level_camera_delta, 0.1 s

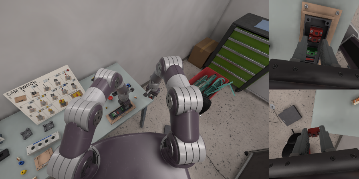R 134 812 487, 0 100 1, -84 -1 55, 27. L -75 845 424, 1 100 1, 61 0 -79, 33. Base. Camera 894, 0 82 57, 100 0 0

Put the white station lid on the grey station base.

R471493489500504500473 L490481497500500500499 B500500500
